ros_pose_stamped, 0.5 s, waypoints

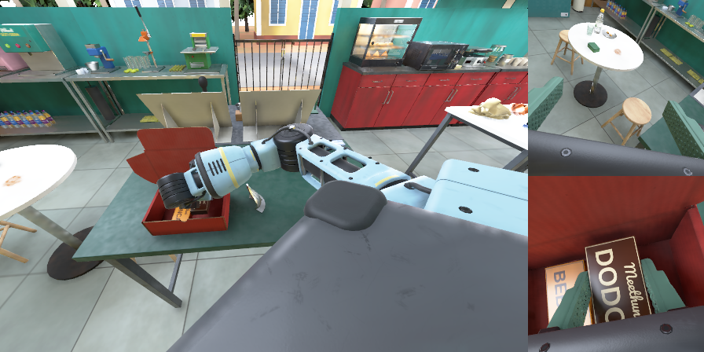R 590 -196 909, 47 -40 -79, -64 -76 0, 54. L 453 448 1301, 94 3 -33, 8 -99 13, 110. Base. Head -45 43. Camera 137 -59 1386, 52 -52 -68, -70 -71 0
right_pose: {position: {x: 0.5903, y: -0.1955, z: 0.9089}, orientation: {x: 0.888, y: -0.324, z: 0.307, w: 0.113}}
right_gripper: {position: 0.0544}
left_pose: {position: {x: 0.4527, y: 0.4477, z: 1.3015}, orientation: {x: 0.814, y: 0.068, z: 0.576, w: 0.030}}
left_gripper: {position: 0.1100}
base: {forward: 0.0000, left: 0.0000, turn_left: 0.000}
head: {pan: -0.781, tilt: 0.742}

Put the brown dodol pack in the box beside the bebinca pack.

right_pose: {position: {x: 0.5898, y: -0.1949, z: 0.8635}, orientation: {x: 0.890, y: -0.325, z: 0.300, w: 0.109}}
right_gripper: {position: 0.0433}
left_pose: {position: {x: 0.4524, y: 0.4477, z: 1.3007}, orientation: {x: 0.814, y: 0.068, z: 0.576, w: 0.030}}
base: {forward: -0.0001, left: 0.0000, turn_left: 0.000}
head: {pan: -0.778, tilt: 0.743}
